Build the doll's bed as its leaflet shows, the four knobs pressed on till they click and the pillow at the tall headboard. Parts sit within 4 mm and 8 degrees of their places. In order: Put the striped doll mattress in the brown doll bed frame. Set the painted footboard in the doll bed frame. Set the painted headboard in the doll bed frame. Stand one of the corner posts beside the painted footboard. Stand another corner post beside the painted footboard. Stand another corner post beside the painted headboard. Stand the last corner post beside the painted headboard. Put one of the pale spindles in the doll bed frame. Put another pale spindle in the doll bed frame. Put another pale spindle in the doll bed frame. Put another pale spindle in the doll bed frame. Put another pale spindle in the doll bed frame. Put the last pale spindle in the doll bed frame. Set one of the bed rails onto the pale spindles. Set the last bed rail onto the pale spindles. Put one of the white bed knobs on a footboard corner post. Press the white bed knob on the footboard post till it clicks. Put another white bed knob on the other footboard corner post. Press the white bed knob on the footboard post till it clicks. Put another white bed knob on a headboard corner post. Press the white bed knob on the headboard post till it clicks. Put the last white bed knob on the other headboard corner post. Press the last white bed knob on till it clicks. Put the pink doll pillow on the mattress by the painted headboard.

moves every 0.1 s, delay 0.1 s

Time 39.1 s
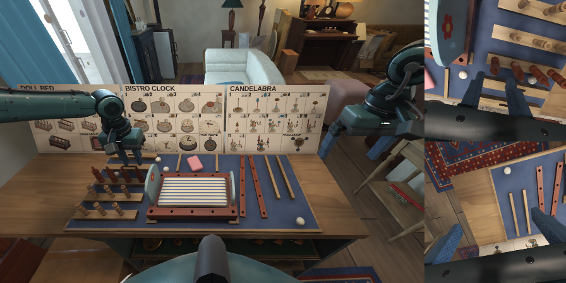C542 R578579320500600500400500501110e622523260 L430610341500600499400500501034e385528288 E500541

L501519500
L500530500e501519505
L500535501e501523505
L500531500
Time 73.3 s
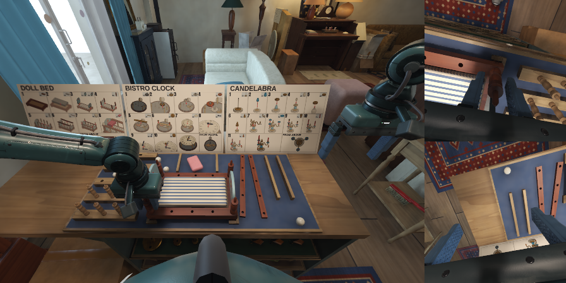C542 R578579320500600500400500501110e622523260 L448621309500600499400500501034e385533288 E500541

hold
L500488500
L500474500
L500461500
L497455501500500500494
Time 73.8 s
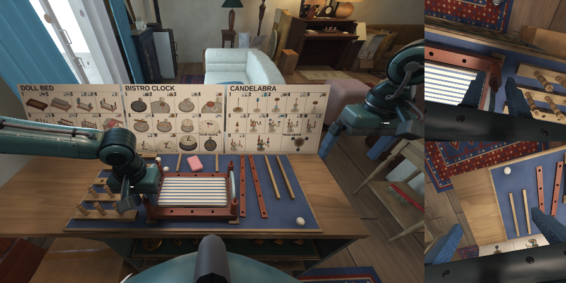C542 R578579320500600500400500501110e622523260 L448611309500600500400500501034e383529286 E500541

L487460508e490483483
L476472516
L467492521
L462511524
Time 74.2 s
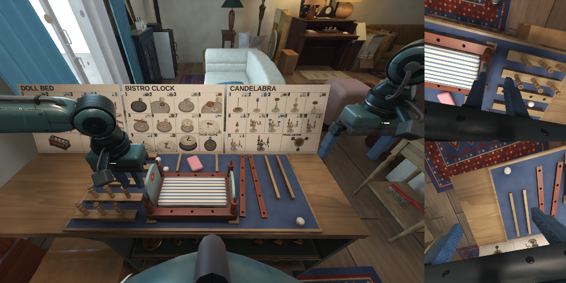C542 R578579320500600500400500501110e622523260 L441599314500600500400500501028e379524280 E500541

L462523524
L466528522
L476527515
L486522509e500506502
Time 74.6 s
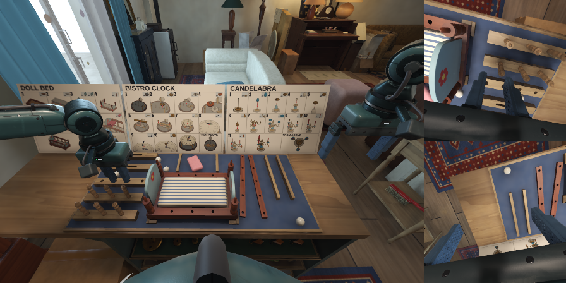C542 R578579320500600500400500501110e622523260 L426609324500600499400500501028e374530275 E500541

L494512504
hold
hold
hold
L501508500
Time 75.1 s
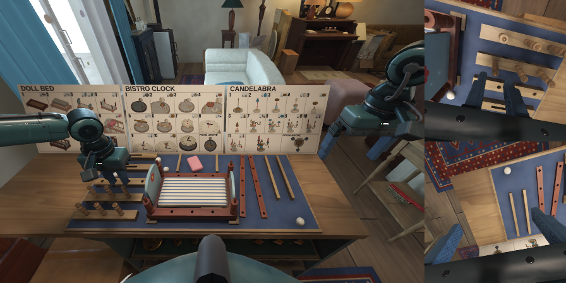C542 R578579320500600500400500501110e622523260 L424613325500600499400500501028e374532276 E500541

L501516500
L500524500
L500527501
L500524500e502514504
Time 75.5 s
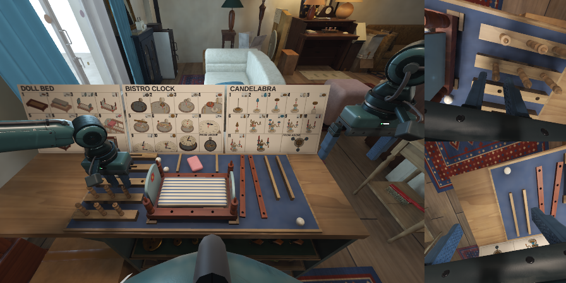C542 R578579320500600500400500501110e622523260 L424620325500600499400500501028e375535277 E500541

L500517500e501513503
L500509500
hold
hold
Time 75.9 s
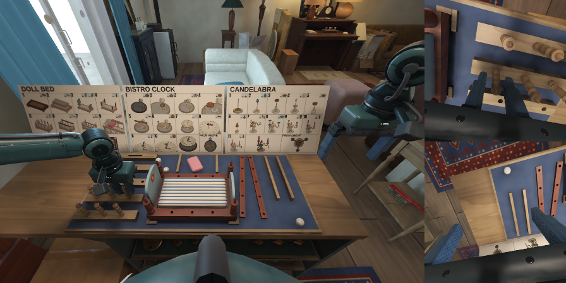C542 R578580320500600500400500501110e623524260 L424629325500600499400500501028e376540279 E500541

L500499500500499500472
hold
L500500500500500500500
hold
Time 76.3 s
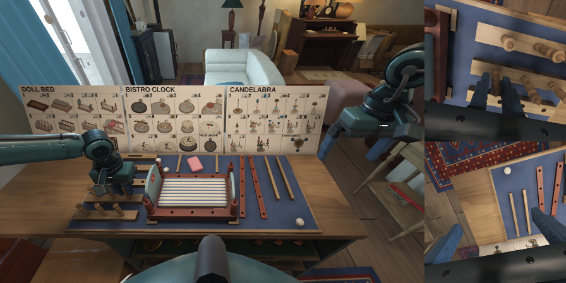C542 R578580320500600500400500501110e622523260 L424628325500600499400500500015e375540279 E500541

hold
hold
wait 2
L500487500
L501473500
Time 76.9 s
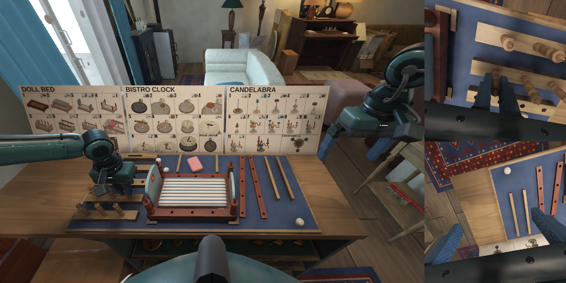C542 R578580320500600500400500501110e622523260 L424628325500600499400500501012e375540279 E500541

L505460501
L511453502
L517452504e506481505
L523454505e511477510
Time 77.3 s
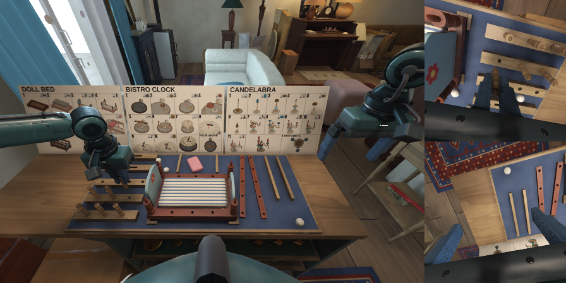C542 R578580320500600500400500501110e623523260 L427610326500600500400500500012e374535276 E500541

L526455506
L527456507
L530461508
L535470509
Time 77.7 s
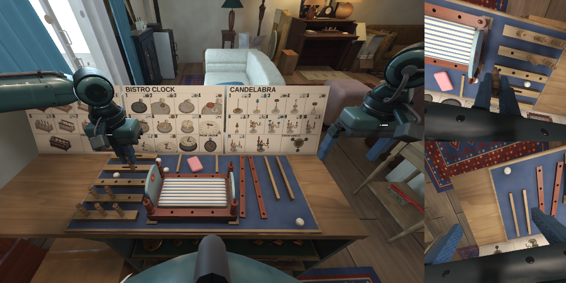C542 R578580320500600500400500501110e622523260 L440589329500600500400500500012e382524283 E500541

L542485510
L547502512e536494529
L547516512e538500529
L545524512e538507527
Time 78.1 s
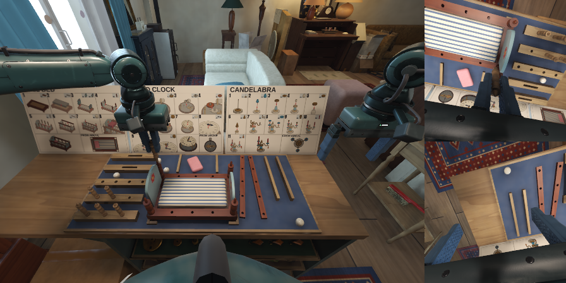C542 R578580320500600500400500501110e622523260 L457586333499600499400499500012e393521292 E500541

L543529511e537511524
L542530511
L542529511
L543529511
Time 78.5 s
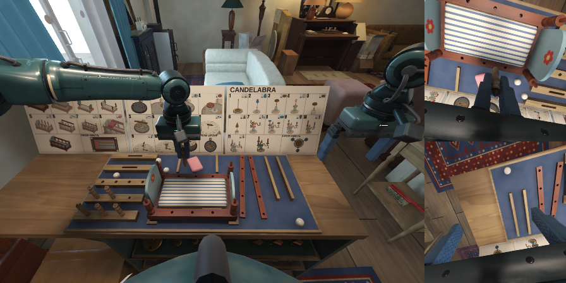C542 R578580320500600500400500501110e622523260 L476599338499600499400499500012e410525303 E500541

L542530511
L538530511
L527528508e530515506
L515523504e518511503
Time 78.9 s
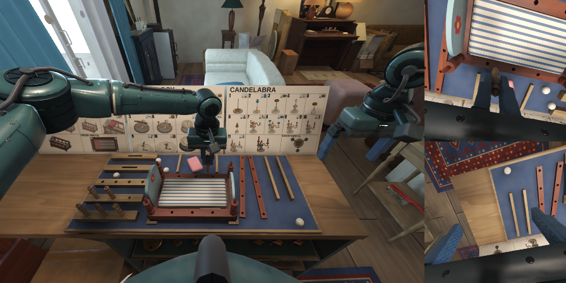C542 R578580320500600500400500501110e622523260 L494613342499600499400499501012e430536310 E500541

L506513502
hold
hold
hold
L500501501
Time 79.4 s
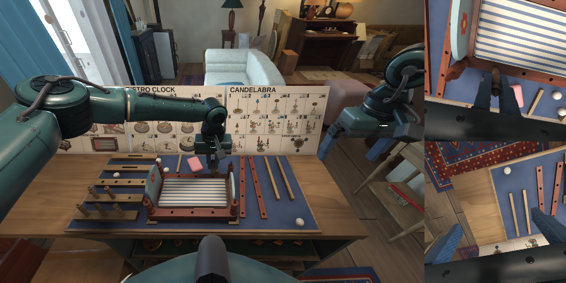C542 R578580320500600500400500501110e622523260 L495616343500600500400500501012e432538310 E500541

L500502501
L500504501
L500505500
L500505500
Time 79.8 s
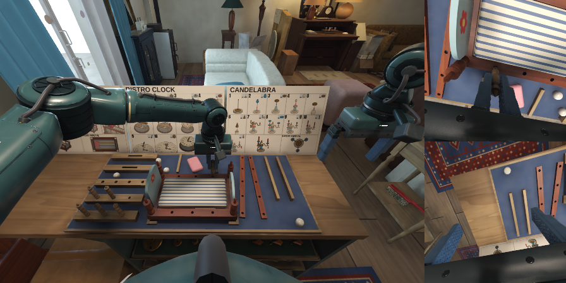C542 R578580320500600500400500501110e622523260 L495617343500600500400500501012e433538310 E500541

L500505500
L500506500
L500508500
L500507501
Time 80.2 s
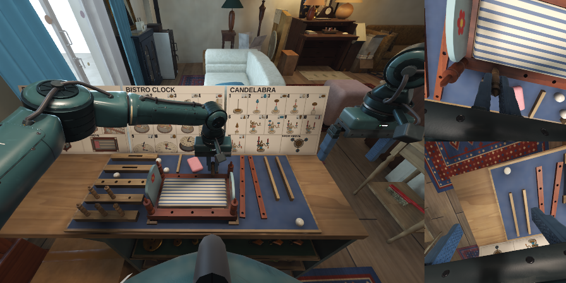C542 R578580320500600500400500501110e622523260 L495620343499600500400499501012e433540310 E500541

L500505500
L499505500
L500506501
L500504501
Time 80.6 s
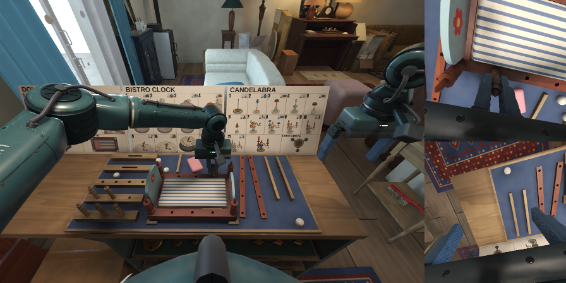C542 R578580320500600500400500501110e622523260 L495622343500600499400500501012e433542310 E500541

L500502500
hold
hold
L500500500
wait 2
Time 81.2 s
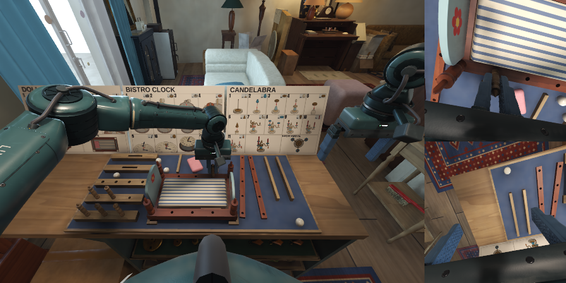C542 R578580320500600500400500501110e622523260 L495622343500600500400500501012e433542310 E500541

hold
L500500500500500500515
hold
hold
hold
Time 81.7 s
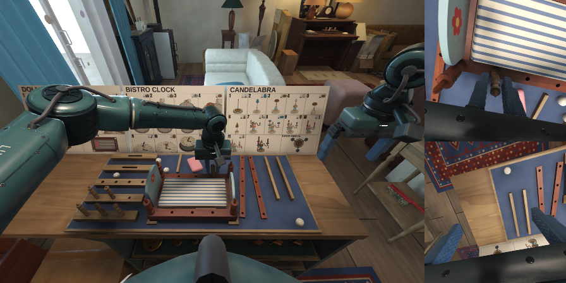C542 R578580320500600500400500501110e622523260 L495622343500600500400500501026e433542310 E500541

hold
hold
L500488500
L499475500
L495463498
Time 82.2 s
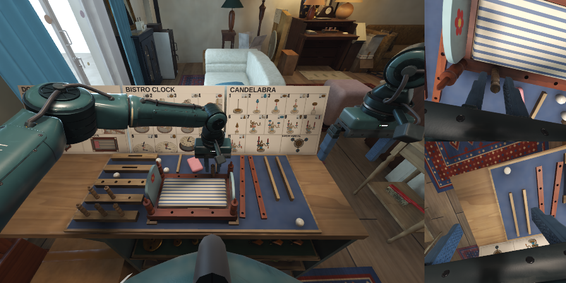C542 R578580320500600500400500501110e622523260 L495619343500600500400500501027e433541310 E500541

L489458495
L475466489e471475493
L462479483
L456487479
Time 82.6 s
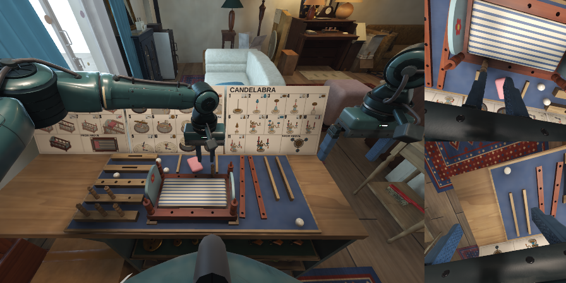C542 R578580320500600500400500501110e622524260 L487604340500600500400500501027e425531308 E500541

L454491479
L454493479e455490479
L453494478e456493476
L453495478e456497473
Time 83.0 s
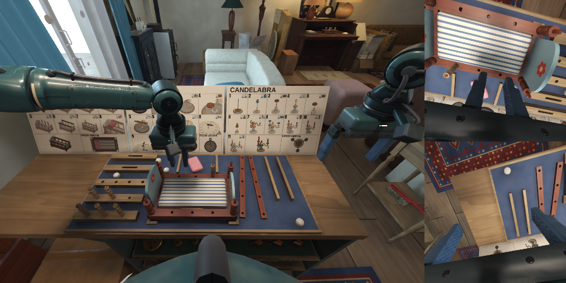C542 R578580320500600500400500501110e622523260 L468600331500600500400500500027e405526301 E500541

L453498479e457501470
L453502479e461502468
L453505478
L455509479
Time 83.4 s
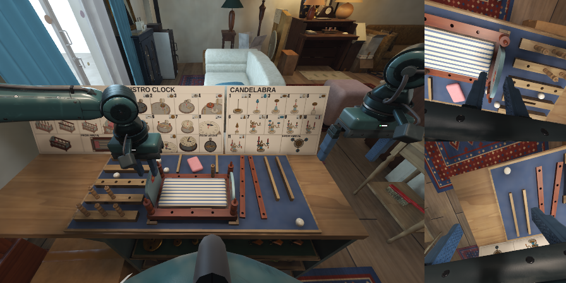C542 R578580320500600500400500501110e622524260 L448599321500600500400500501027e386526288 E500541

L456516480
L460523482
L465528484
L475526488500500501500
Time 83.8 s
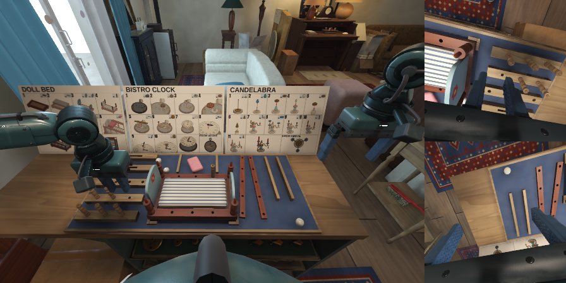C542 R578580320500600500400500501110e623524260 L428609312500600499400500501027e370534269 E500541

L485521493
L493512497
hold
hold
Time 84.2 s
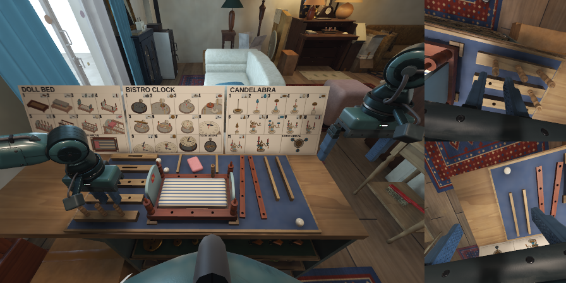C542 R578580320500600500400500501110e622523260 L424614310499600500400499501027e368537266 E500541

hold
L500508501
L500517501
L499525501e503505507
L500528500e504503509
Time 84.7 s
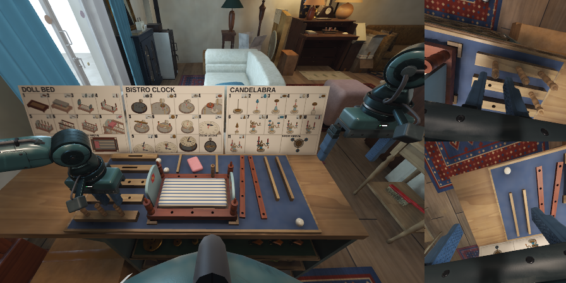C542 R578580320500600500400500501110e622523260 L424618310499600500400499501027e368538267 E500541

L500524500e504505508
L500517500
L500509500
hold
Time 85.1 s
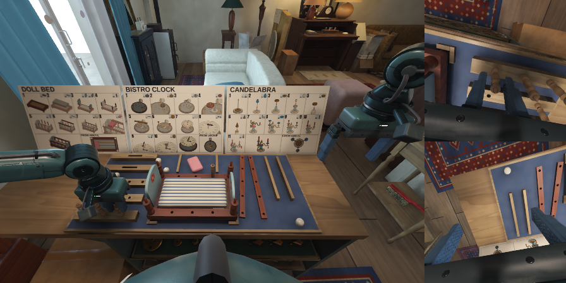C542 R578580320500600500400500501110e622523260 L423628310499600499400499501027e370540270 E500541

hold
L500499500500500500472
hold
hold
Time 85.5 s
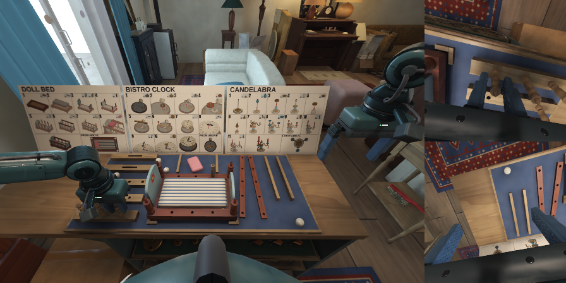C542 R578580320500600500400500501110e622523260 L424628310499600500400499501015e370540270 E500541

hold
hold
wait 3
L500486500
L501471500
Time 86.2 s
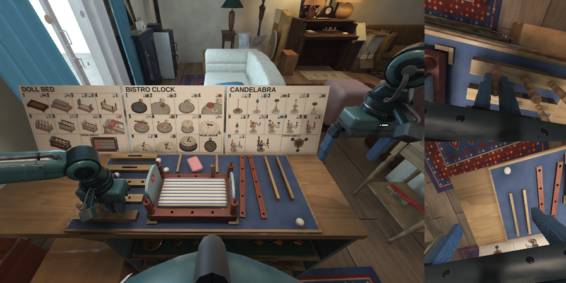C542 R578580320500600500400500501110e622523260 L424628310499600500400499501012e370540270 E500541

L507459499
L514453499
L522452499e507480508
L529454499
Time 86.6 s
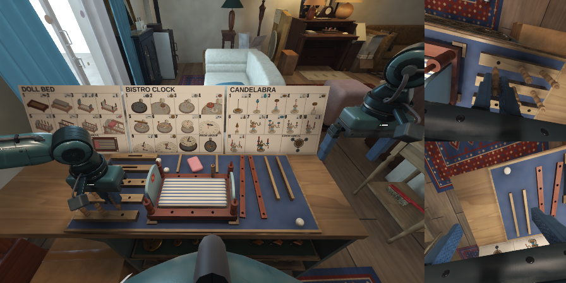C542 R578580320500600500400500501110e622523260 L427612310500600500400500501012e369536268 E500541

L532455500
L533458499
L539468499
L545482499e530480531
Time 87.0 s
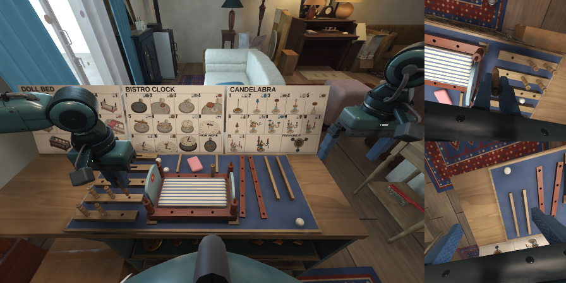C542 R578580320500600500400500501110e622523260 L440592310499600500400499501012e375526275 E500541

L548501500e535487535
L549518500e538496536
L548526499e540503535
L547528500e543508533
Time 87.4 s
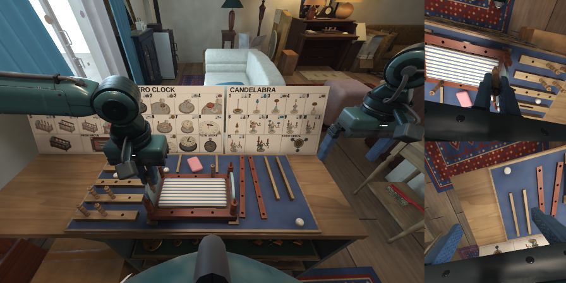C542 R578580320500600500400500501110e622523260 L462593310498600499400498501012e395521293 E500541

L548529499e545510530
L548529499
L547529500
L544529500
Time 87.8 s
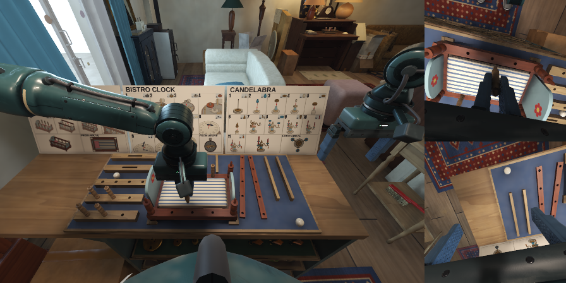C542 R578580320500600500400500501110e622523260 L483605309498600499400498501012e416526305 E500541

L532527500
L518523500
L508514500
hold
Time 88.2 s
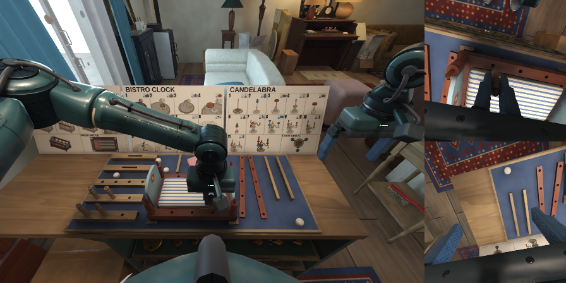C542 R578580320500600500400500501110e622523260 L495614309499600500400499501012e425532308 E500541

hold
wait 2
L499501501
L499502501
L499503501
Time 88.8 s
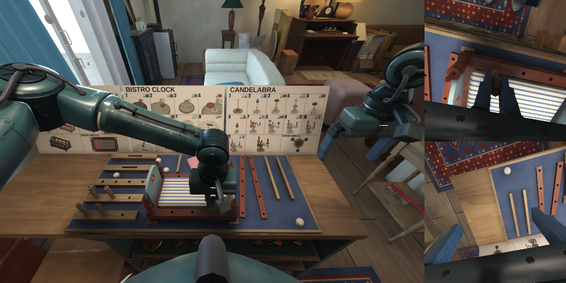C542 R578580320500600500400500501110e622523260 L495616309499600500400499501012e426533309 E500541

L500504501
L500505501
L500506500
L500506500
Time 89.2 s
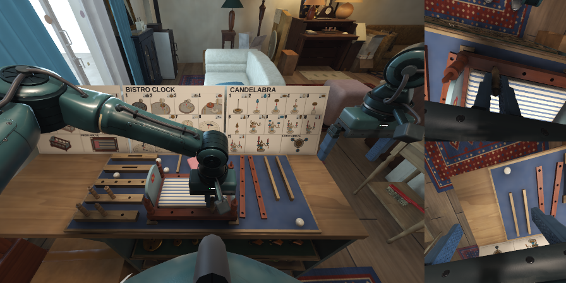C542 R578580320500600500400500501110e622523260 L495617310499600500400499501012e426534309 E500541

L500506500
L499508500
L499506500e501499500
L500505500
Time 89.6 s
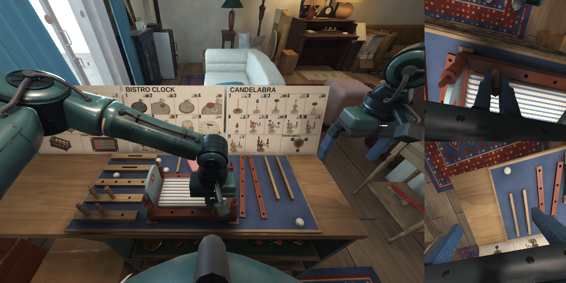C542 R578580320500600500400500501110e622523260 L495620309499600500400499501012e426536309 E500541

L500505500
L500505500
L499504500
hold
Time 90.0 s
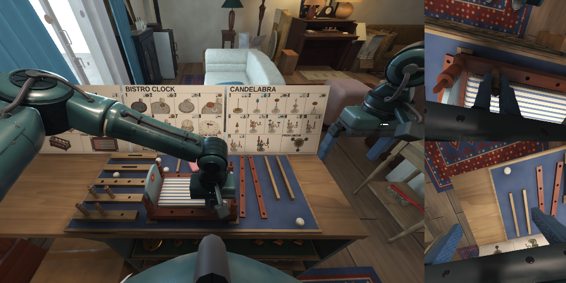C542 R578580320500600500400500501110e622523260 L495622309499600500400499501012e427536309 E500541

hold
hold
L500500500500500500500
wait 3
L500500500500500500515
hold
